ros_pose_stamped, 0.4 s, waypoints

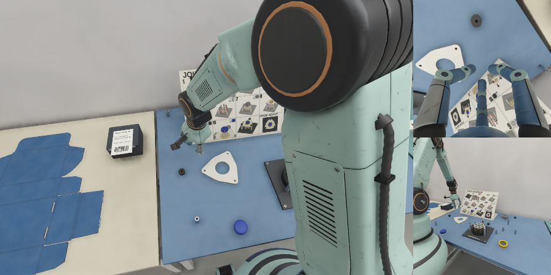R 454 160 113, 18 3 -98, 98 11 18, 27, tips 0 -22 147, 19 11 147, -19 11 147. Base. Camera 43 197 700, 59 -11 -80, -18 -98 0
pose: {position: {x: 0.4536, y: 0.1601, z: 0.1131}, orientation: {x: 0.663, y: 0.744, z: 0.070, w: 0.056}}
gripper: {position: 0.0274}
thumb: {thumb_x: 0.0000, thumb_y: -0.0219, thumb_z: 0.1469}
index: {index_x: 0.0187, index_y: 0.0107, index_z: 0.1467}
middle: {middle_x: -0.0188, middle_y: 0.0108, middle_z: 0.1467}
base: {forward: 0.0000, left: 0.0000, turn_left: 0.000}

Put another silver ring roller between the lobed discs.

pose: {position: {x: 0.5293, y: 0.2535, z: 0.1020}, orientation: {x: 0.657, y: 0.746, z: 0.094, w: 0.064}}
gripper: {position: 0.0273}
thumb: {thumb_x: 0.0000, thumb_y: -0.0221, thumb_z: 0.1470}
index: {index_x: 0.0187, index_y: 0.0109, index_z: 0.1466}
middle: {middle_x: -0.0188, middle_y: 0.0107, middle_z: 0.1472}
base: {forward: 0.0000, left: -0.0001, turn_left: 0.000}
